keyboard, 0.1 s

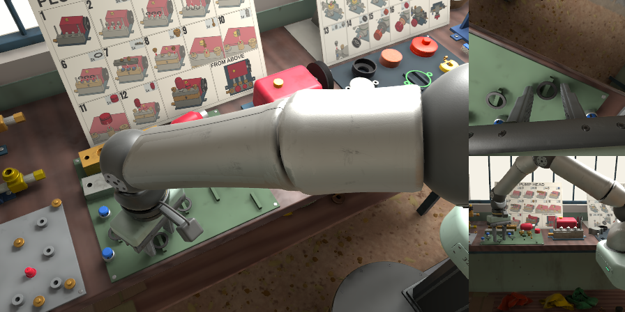R -119 602 272, 0 100 0, -55 0 -83, 39. Camera 621, 1 80 60, 100 -1 0

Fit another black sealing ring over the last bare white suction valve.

> x11
